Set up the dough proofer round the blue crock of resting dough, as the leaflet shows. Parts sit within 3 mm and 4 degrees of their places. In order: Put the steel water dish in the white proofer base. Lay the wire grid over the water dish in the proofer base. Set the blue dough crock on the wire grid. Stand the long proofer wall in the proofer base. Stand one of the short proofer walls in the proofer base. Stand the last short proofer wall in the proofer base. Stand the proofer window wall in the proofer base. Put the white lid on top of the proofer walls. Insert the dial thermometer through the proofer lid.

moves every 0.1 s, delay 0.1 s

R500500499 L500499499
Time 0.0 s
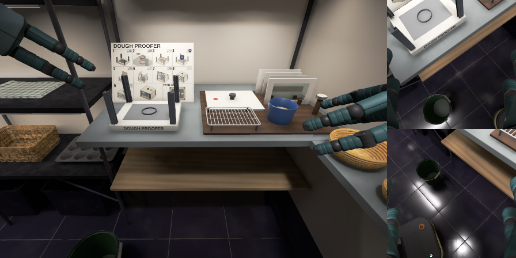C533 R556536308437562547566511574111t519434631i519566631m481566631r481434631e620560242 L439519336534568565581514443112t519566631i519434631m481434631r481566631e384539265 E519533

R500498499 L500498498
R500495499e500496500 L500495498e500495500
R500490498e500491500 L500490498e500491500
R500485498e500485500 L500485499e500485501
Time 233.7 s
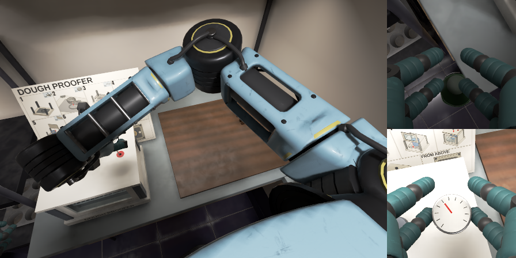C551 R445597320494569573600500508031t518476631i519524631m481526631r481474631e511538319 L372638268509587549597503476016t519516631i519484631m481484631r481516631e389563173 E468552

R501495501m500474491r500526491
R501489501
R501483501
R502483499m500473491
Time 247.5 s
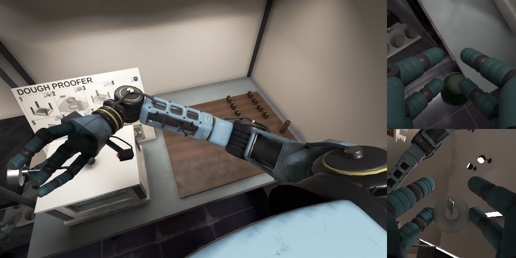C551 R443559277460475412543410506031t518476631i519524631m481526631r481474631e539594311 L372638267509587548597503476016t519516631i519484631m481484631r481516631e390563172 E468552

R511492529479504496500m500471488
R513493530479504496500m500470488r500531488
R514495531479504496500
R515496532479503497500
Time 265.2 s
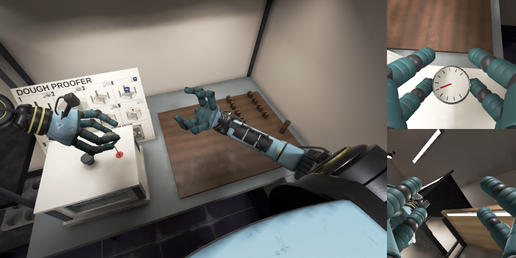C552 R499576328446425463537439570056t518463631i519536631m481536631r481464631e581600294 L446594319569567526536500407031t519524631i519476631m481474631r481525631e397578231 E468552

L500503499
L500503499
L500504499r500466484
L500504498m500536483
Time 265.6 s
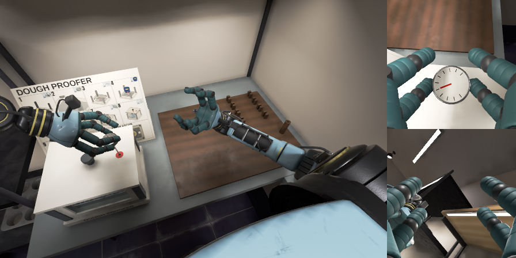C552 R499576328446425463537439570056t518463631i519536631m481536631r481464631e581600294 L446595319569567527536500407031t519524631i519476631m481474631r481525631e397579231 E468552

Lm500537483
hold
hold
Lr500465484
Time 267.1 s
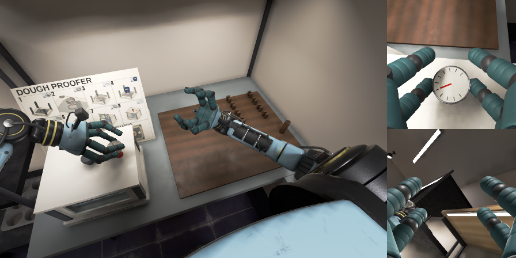C552 R499576328446425463537439570056t518463631i519536631m481536631r481464631e581600294 L446606319569567527536500407031t519524631i519476631m481474631r481525631e399583229 E468552

L500514499
L500511499
L500508499
Lr500463482
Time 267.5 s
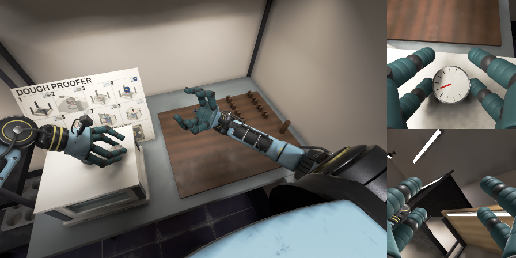C552 R499576328446425463537439570056t518463631i519536631m481536631r481464631e581600294 L446610319569567527536500407031t519524631i519476631m481474631r481525631e400584229 E468552

L500502498
hold
hold
hold
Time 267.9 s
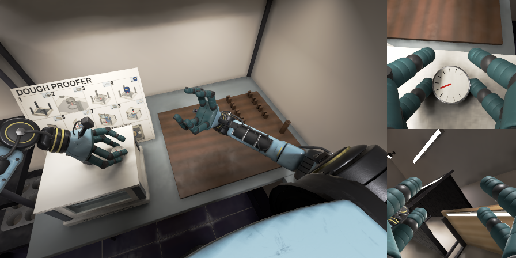C552 R499576328446425463537439570056t518463631i519536631m481536631r481464631e581600294 L446612319569567527536500407031t519524631i519476631m481474631r481525631e400585228 E468552

Lt500506500i500494500m500534484r500468485
Lt500518500i500482500m500522491r500479491
Lt500520500i500479500m500516494r500486494
Lm500512495r500489496
Lm500509497r500492497
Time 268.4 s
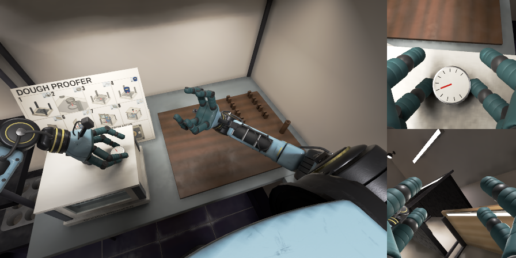C552 R499576328446425463537439570056t518463631i519536631m481536631r481464631e581600294 L446612319569567527536500407060t519539631i519463631m481474631r481526631e400585228 E468552

Lm500505498r500495498
Lt500501500m500501499r500499499
Lm500498500r500502500
Lm500495500r500505501
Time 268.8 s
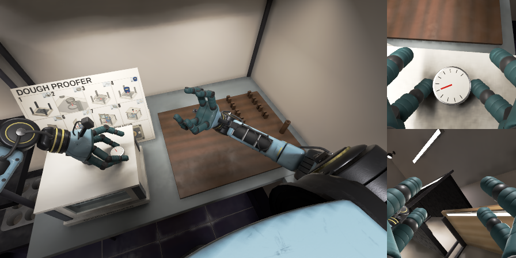C552 R499576328446425463537439570056t518463631i519536631m481536631r481464631e581600294 L446612319569567527536500407074t519545631i519455631m481473630r481528630e400585228 E468552

Lm500492501r500508501
Lm500487501r500512501
Lm500486501r500513501
Lm500489500r500510500
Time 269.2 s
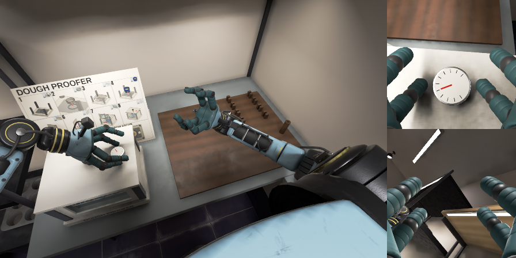C552 R499576328446425463537439570056t518463631i519536631m481536631r481464631e581600294 L446612319569567527536500407074t519545631i519455631m481463631r481537631e400585228 E468552

hold
L500498499
L499491498
L497482497
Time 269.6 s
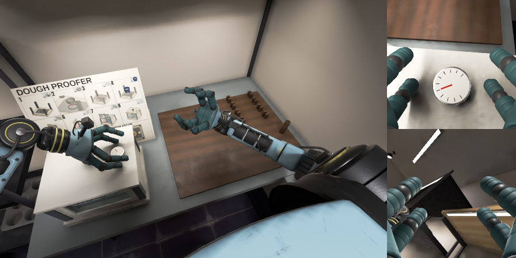C552 R499576328446425463537439570056t518463631i519536631m481536631r481464631e581600294 L446611319569567527536500407074t519545631i519455631m481455631r481545631e400585228 E468552

L494476496
L491474496
L485474494
L479475491
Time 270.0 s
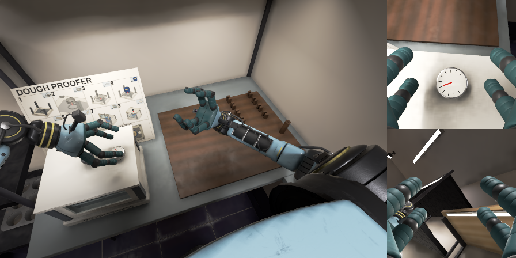C552 R499576328446425463537439570056t518463631i519536631m481536631r481464631e581600294 L444604318569567527536500407074t519545631i519455631m481455631r481545631e398582228 E468552

L473475489
L470475487
L471477488
L476480490
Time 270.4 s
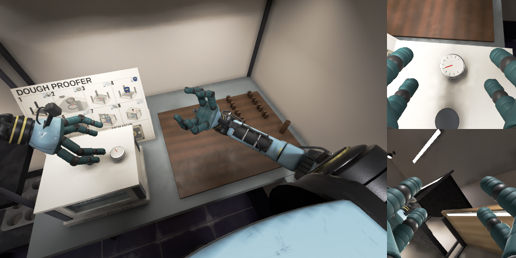C552 R499576328446425463537439570056t518463631i519536631m481536631r481464631e581600294 L435596315569567527536501407074t519545631i519455631m481455631r481545631e395579226 E468552

L485487493
hold
hold
hold
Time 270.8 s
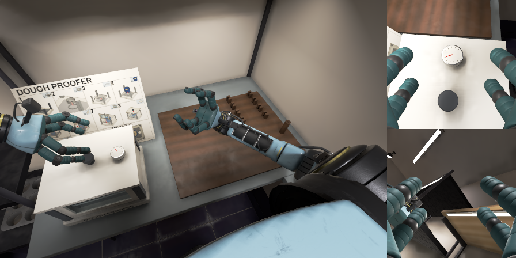C552 R499576328446425463537439570056t518463631i519536631m481536631r481464631e581600294 L430592313569567527536500407074t519545631i519455631m481455631r481545631e392576224 E468552

hold
hold
hold
hold
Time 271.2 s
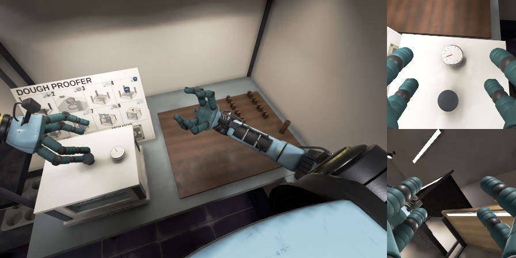C552 R499576328446425463537439570056t518463631i519536631m481536631r481464631e581600294 L430592313569567527536500407074t519545631i519455631m481455631r481545631e392576224 E468552

hold
hold
hold
hold
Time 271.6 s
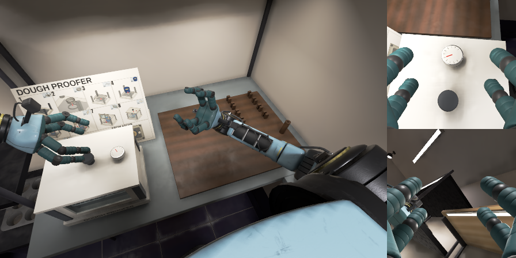C552 R499576328446425463537439570056t518463631i519536631m481536631r481464631e581600294 L430592313569567527536500407074t519545631i519455631m481455631r481545631e392576224 E468552

done
